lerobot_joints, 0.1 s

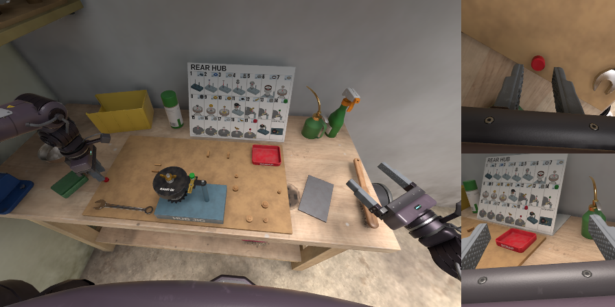R joints 38 107 -100 124 53 23 -109, 414 -333 215, 86 51 0, 51 -86 0, 110. L joints 107 70 -129 80 -69 9 -143, 459 504 58, 0 0 -100, -89 -46 0, 32. Torso joints 797. Base. Camera 130 6 623, 63 5 -78, 8 -100 0
{"right_j1.pos": 37.7, "right_j2.pos": 106.5, "right_j3.pos": -100.4, "right_j4.pos": 124.3, "right_j5.pos": 53.4, "right_j6.pos": 23.4, "right_j7.pos": -108.7, "right_grip.pos": 100, "left_j1.pos": 107.4, "left_j2.pos": 69.9, "left_j3.pos": -129.0, "left_j4.pos": 80.2, "left_j5.pos": -68.6, "left_j6.pos": 9.5, "left_j7.pos": -142.7, "left_grip.pos": 29, "t1.pos": 797.4, "forward.pos": 0.0, "left.pos": 0.0, "turn_left.pos": 0.0}

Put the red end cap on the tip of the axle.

{"right_j1.pos": 37.7, "right_j2.pos": 106.5, "right_j3.pos": -100.3, "right_j4.pos": 124.3, "right_j5.pos": 53.4, "right_j6.pos": 23.4, "right_j7.pos": -108.7, "right_grip.pos": 100, "left_j1.pos": 105.0, "left_j2.pos": 69.2, "left_j3.pos": -129.1, "left_j4.pos": 79.2, "left_j5.pos": -66.2, "left_j6.pos": 9.6, "left_j7.pos": -142.5, "left_grip.pos": 29, "t1.pos": 797.4, "forward.pos": -0.1, "left.pos": 0.0, "turn_left.pos": 0.0}
